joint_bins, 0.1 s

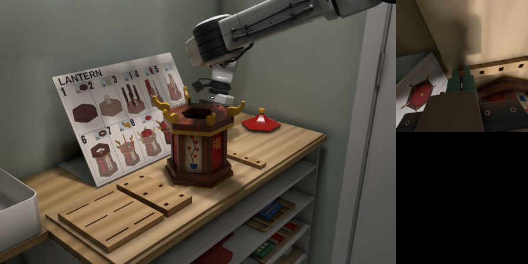R joints -18 67 97 64 -59 -89 38, 842 -113 48, 0 32 -95, -100 0 0, 7. Torso joints 523. Base. Camera 92 784 527, 62 -69 -38, -75 -66 -1

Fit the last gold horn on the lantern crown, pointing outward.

127 131 126 132 127 124 127 1 128 128 128 128
